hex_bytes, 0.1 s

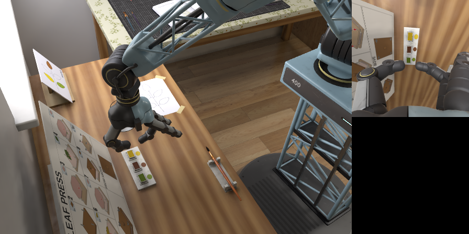R -112 788 668, 2 100 1, 90 -2 44, 24, tips 0 -25 158, 30 118 162, 0 22 160, -30 125 157. Camera 910, 1 71 70, 100 -1 0

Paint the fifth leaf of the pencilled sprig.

800800800800800800D278007EE8268007F281A8008298288007EB80C
